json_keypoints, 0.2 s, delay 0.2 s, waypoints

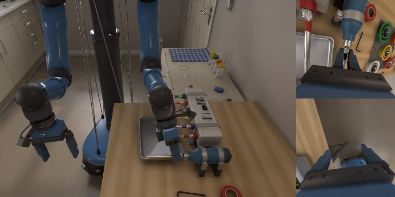R 652 -212 956, 22 13 -97, -21 -96 -18, 94. L 729 173 934, 42 18 -89, 91 -18 39, 17. Camera 1108 -27 1520, -76 19 -62, 23 97 1
{"right": {"points": [626.4, -227.7, 1072.3, 664.0, -157.2, 966.2, 640.4, -266.9, 946.1]}, "left": {"points": [678.9, 150.6, 1040.4, 745.4, 169.5, 940.6, 712.3, 176.0, 926.5]}}

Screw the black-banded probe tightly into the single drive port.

{"right": {"points": [626.9, -228.4, 1072.3, 664.5, -157.9, 966.2, 640.8, -267.6, 946.1]}, "left": {"points": [718.3, 142.7, 1049.1, 740.3, 169.6, 933.9, 720.7, 173.6, 932.8]}}
